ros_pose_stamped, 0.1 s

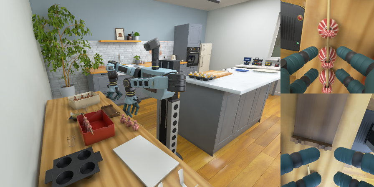R 386 -120 126, -1 3 -100, -98 -21 0, 15, tips 19 -16 109, 19 16 109, -19 16 109, -19 -16 109. L 377 147 113, 0 0 -100, 98 21 0, 25, tips 19 21 131, 19 -20 131, -19 -21 131, -19 21 131. Base. Camera 773 888 540, -51 -80 -32, -84 54 -2
right_pose: {position: {x: 0.3860, y: -0.1198, z: 0.1256}, orientation: {x: -0.779, y: 0.627, z: 0.011, w: 0.010}}
right_gripper: {position: 0.0152}
right_thumb: {thumb_x: 0.0186, thumb_y: -0.0158, thumb_z: 0.1087}
right_index: {index_x: 0.0186, index_y: 0.0156, index_z: 0.1085}
right_middle: {middle_x: -0.0186, middle_y: 0.0157, middle_z: 0.1088}
right_ring: {ring_x: -0.0186, ring_y: -0.0156, ring_z: 0.1086}
left_pose: {position: {x: 0.3767, y: 0.1467, z: 0.1133}, orientation: {x: -0.628, y: -0.778, z: 0.001, w: 0.000}}
left_gripper: {position: 0.0248}
left_thumb: {thumb_x: 0.0190, thumb_y: 0.0205, thumb_z: 0.1315}
left_index: {index_x: 0.0186, index_y: -0.0205, index_z: 0.1312}
left_middle: {middle_x: -0.0186, middle_y: -0.0211, middle_z: 0.1313}
left_ring: {ring_x: -0.0186, ring_y: 0.0207, ring_z: 0.1310}
base: {forward: 0.0000, left: 0.0000, turn_left: 0.000}

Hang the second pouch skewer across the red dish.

right_pose: {position: {x: 0.3859, y: -0.1201, z: 0.1255}, orientation: {x: -0.779, y: 0.627, z: 0.011, w: 0.009}}
right_gripper: {position: 0.0148}
right_thumb: {thumb_x: 0.0186, thumb_y: -0.0159, thumb_z: 0.1086}
right_index: {index_x: 0.0186, index_y: 0.0157, index_z: 0.1084}
right_middle: {middle_x: -0.0186, middle_y: 0.0158, middle_z: 0.1087}
right_ring: {ring_x: -0.0186, ring_y: -0.0157, ring_z: 0.1085}
left_pose: {position: {x: 0.3780, y: 0.1397, z: 0.1089}, orientation: {x: -0.629, y: -0.777, z: 0.001, w: 0.000}}
left_gripper: {position: 0.0254}
left_thumb: {thumb_x: 0.0190, thumb_y: 0.0213, thumb_z: 0.1317}
left_index: {index_x: 0.0186, index_y: -0.0209, index_z: 0.1313}
left_middle: {middle_x: -0.0186, middle_y: -0.0211, middle_z: 0.1314}
left_ring: {ring_x: -0.0186, ring_y: 0.0210, ring_z: 0.1315}
base: {forward: -0.0001, left: -0.0001, turn_left: 0.000}
